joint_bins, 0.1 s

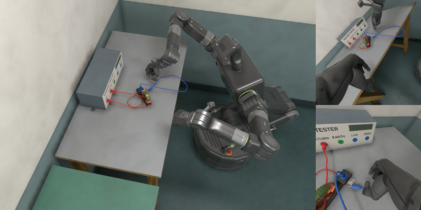R joints 148 34 -108 109 -94 91 -33, 588 -147 870, 31 32 -90, 37 -91 -19, 12, tips 17 28 106, 17 67 108, 7 43 74, -10 41 66, -21 39 59. L joints 156 60 -110 96 -48 74 160, 519 237 941, -9 -6 -99, -54 84 0, 12, tips 15 -28 124, 15 -66 126, 6 -44 74, -10 -40 66, -21 -39 60. Torso joints 71. Base. Camera 826 852 2056, -16 -55 -82, -96 27 1

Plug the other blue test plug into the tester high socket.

127 125 125 133 117 126 128 33 128 128 128 128 128 128 128 128 128 128 128 128 128 128 128 128 128 128 128 128 128 128 31 128 128 128 128 128 128 128 128 128 128 128 128 128 128 128 128 128 128 128
